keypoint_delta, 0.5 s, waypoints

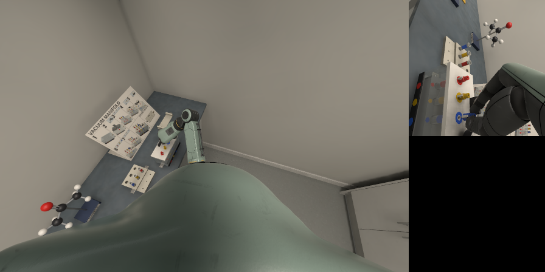R -234 738 417, -34 89 30, -77 -9 -63, 0, tips 21 42 148, 23 66 150, 8 55 76, -13 52 68. Base. Camera 1749, 0 86 52, 100 0 0

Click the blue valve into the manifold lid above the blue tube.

R500509500503501503496500497t500509497i501490497m500500500r500499500 B500500501
